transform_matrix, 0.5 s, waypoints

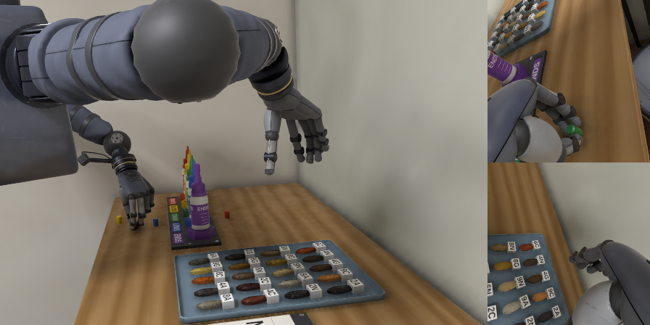R 406 -315 237, 0 0 -100, 96 30 0, 96, tips 15 -12 123, 21 106 124, 4 106 125, -13 107 122, -28 104 102. L 366 235 18, 0 0 -100, 4 100 0, 5, tips 16 -38 124, 24 -59 125, 7 -57 125, -10 -41 63, -21 -39 56. Base. Camera -173 -949 395, 60 78 -18, 79 -61 -5
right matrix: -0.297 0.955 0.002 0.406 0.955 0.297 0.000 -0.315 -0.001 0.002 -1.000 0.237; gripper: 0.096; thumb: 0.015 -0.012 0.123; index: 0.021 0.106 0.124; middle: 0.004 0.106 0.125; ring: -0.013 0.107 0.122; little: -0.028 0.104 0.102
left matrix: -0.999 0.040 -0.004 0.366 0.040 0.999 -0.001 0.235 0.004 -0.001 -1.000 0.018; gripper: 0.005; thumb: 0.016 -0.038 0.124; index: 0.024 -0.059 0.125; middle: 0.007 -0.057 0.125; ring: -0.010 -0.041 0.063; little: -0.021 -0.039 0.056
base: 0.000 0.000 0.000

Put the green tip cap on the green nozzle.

left matrix: -0.978 -0.206 -0.003 0.405 -0.206 0.978 -0.003 0.229 0.004 -0.002 -1.000 0.087; gripper: 0.000; thumb: 0.016 -0.048 0.120; index: 0.023 -0.053 0.123; middle: 0.006 -0.053 0.123; ring: -0.010 -0.042 0.057; little: -0.021 -0.041 0.053
